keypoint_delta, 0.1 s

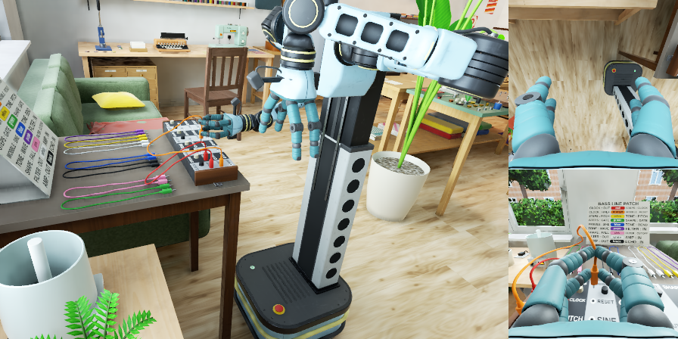R -136 389 1033, -87 -1 -49, -49 -1 87, 0, tips 18 -4 131, 19 7 132, -19 13 129, -19 -9 129. L 82 234 597, 0 100 0, -43 0 90, 112, tips 19 66 131, 19 -66 131, -19 -66 131, -19 66 131. Base. Camera 525, 4 46 89, 100 -8 0

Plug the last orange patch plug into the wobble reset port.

R504523495493500510495501511t500521487i500467478m500472484r500526484 L499500500 B500500500
